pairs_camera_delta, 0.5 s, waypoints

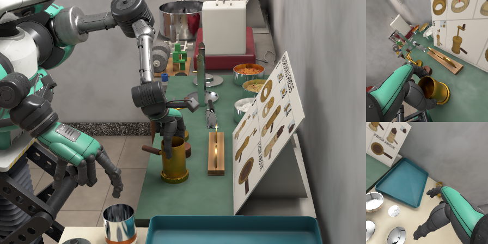R -178 118 1035, 4 89 45, 98 5 -20, 96, tips 15 -12 123, 24 105 124, 6 106 125, -10 40 66, -21 39 60. L -25 64 1464, 5 89 45, -30 45 -84, 56, tips 15 -9 124, 24 -80 126, 6 -81 126, -10 -40 66, -22 -39 59. Camera 803, -4 -89 -45

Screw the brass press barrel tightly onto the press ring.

R: position x=+0 y=+0 z=+0 thumb thumb_x=+0 thumb_y=+0 thumb_z=+0 index index_x=+0 index_y=+0 index_z=+0 middle middle_x=+0 middle_y=+0 middle_z=+0 ring ring_x=+0 ring_y=+0 ring_z=+0 little little_x=+0 little_y=+0 little_z=+0 | L: position x=+1 y=+9 z=+5 rotation rx=+1.9 ry=+33.6 rz=+17.1 grip=-18 thumb thumb_x=+3 thumb_y=-44 thumb_z=-12 index index_x=-2 index_y=+23 index_z=-4 middle middle_x=+0 middle_y=+20 middle_z=-6 ring ring_x=+0 ring_y=+0 ring_z=-5 little little_x=+1 little_y=-1 little_z=-4
